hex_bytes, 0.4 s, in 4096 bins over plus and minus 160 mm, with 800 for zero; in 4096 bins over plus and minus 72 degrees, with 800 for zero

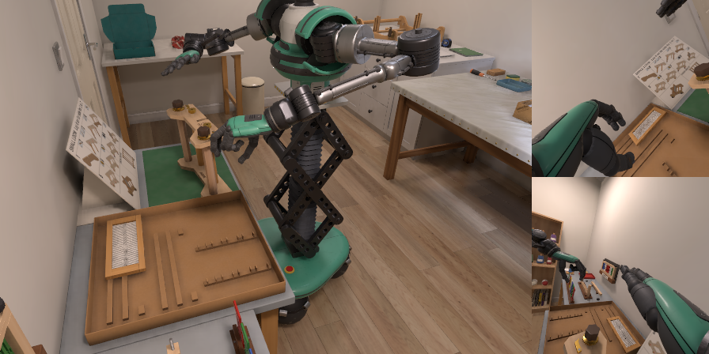R -217 379 1114, 24 74 -62, -37 -52 -77, 30, tips 56 104 74, 27 144 97, 4 154 101, -17 145 98, -40 124 85. L -88 444 792, -39 92 2, 92 39 -1, 44, tips 15 -17 125, 24 -77 126, 6 -77 126, -10 -40 66, -21 -39 59. Base. Camera 750, 0 54 84, 100 0 0

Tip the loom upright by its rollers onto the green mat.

6195105447878D28FDB0A800800800800800800800800800800800800800800800800800800800800800894800800800800800800800800800800800800800800800800800800
